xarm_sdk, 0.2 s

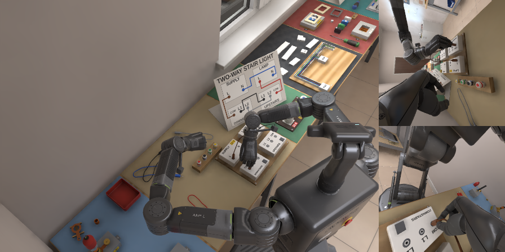R 359 -38 85, 1 1 -100, -79 61 0, 0, tips 14 40 125, 16 56 126, 7 45 64, -10 42 58, -22 41 52. L 522 153 192, 58 -27 -77, 42 91 0, 10, tips 15 -29 124, 15 -64 125, 7 -44 74, -10 -41 66, -22 -39 60. Base. Camera -217 588 1379, 55 -30 -78, -51 -86 -3
right.set_servo_cartesian([358.8, -38.4, 84.9, 179.9, 0.8, -127.9])
right.set_gripper_position(0)
right.move_thumb(13.8, 40.5, 124.7)
right.move_index(16.0, 55.7, 125.7)
right.move_middle(6.7, 44.7, 64.5)
right.move_ring(-10.3, 41.5, 57.6)
right.move_little(-21.6, 40.8, 52.5)
left.set_servo_cartesian([522.3, 153.0, 191.6, 179.9, 40.1, 155.0])
left.set_gripper_position(85)
left.move_thumb(15.1, -29.5, 124.3)
left.move_index(15.3, -64.4, 125.3)
left.move_middle(6.5, -43.8, 73.8)
left.move_ring(-10.1, -40.6, 65.6)
left.move_little(-21.6, -39.1, 59.6)
base.move(0.0, 0.0, 0.0)

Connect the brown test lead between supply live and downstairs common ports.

right.set_servo_cartesian([357.0, -39.4, 80.6, 179.9, 0.2, -127.8])
right.set_gripper_position(1)
right.move_thumb(15.3, 49.3, 122.1)
right.move_index(17.3, 47.7, 123.2)
right.move_middle(6.7, 44.6, 64.3)
right.move_ring(-10.6, 41.8, 57.2)
right.move_little(-21.2, 40.8, 52.5)
left.set_servo_cartesian([522.9, 153.2, 191.5, 179.9, 40.0, 155.0])
left.set_gripper_position(84)
left.move_thumb(15.2, -29.0, 124.4)
left.move_index(15.2, -64.0, 125.2)
left.move_middle(6.5, -44.0, 73.9)
left.move_ring(-10.2, -40.7, 65.8)
left.move_little(-21.5, -38.8, 59.6)
